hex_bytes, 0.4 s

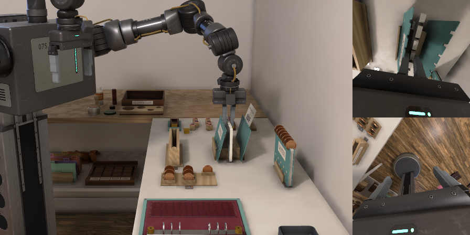R -283 228 1202, 0 100 0, -53 0 -85, 110. L 182 454 1487, 1 100 0, 100 -1 0, 13. Camera 570, 0 28 96, 100 0 0

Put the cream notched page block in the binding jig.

800800800800800800000800800800800800800FFF
